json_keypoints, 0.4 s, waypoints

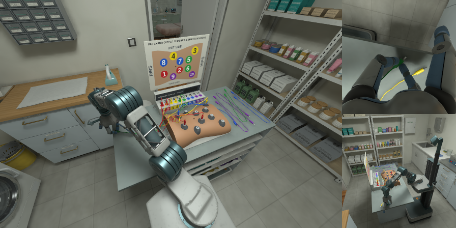R 609 276 919, -1 -3 -100, 84 -55 1, 6, tips 0 -12 158, 111 0 148, 0 13 157, -111 0 148. Base. Camera 15 132 1570, 65 -27 -71, -38 -93 0
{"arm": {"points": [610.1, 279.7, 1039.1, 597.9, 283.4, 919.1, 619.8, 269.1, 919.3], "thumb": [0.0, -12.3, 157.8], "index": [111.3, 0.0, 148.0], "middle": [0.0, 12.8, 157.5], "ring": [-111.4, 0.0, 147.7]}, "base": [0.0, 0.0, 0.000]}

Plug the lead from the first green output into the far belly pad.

{"arm": {"points": [543.9, 310.9, 1033.4, 533.0, 299.6, 914.0, 553.0, 298.3, 914.0], "thumb": [0.0, -9.0, 156.3], "index": [111.3, 0.0, 147.9], "middle": [0.0, 7.1, 155.4]}}
